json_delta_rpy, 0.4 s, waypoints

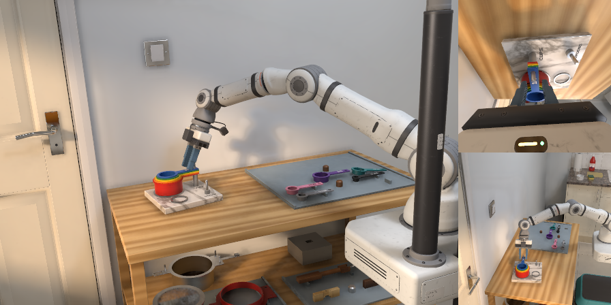R 656 483 102, -6 42 -91, -99 -15 0, 31. Base. Camera -833 854 571, 91 -32 -27, -34 -94 -6

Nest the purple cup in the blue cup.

{"arm": {"position": {"x": -15.0, "y": -57.3, "z": 35.1}, "rotation": {"roll": 0.0, "pitch": 0.0, "yaw": -0.8}, "grip": 0.33}, "base": {"forward": -0.1, "left": 0.0, "turn_left": 0.0}}
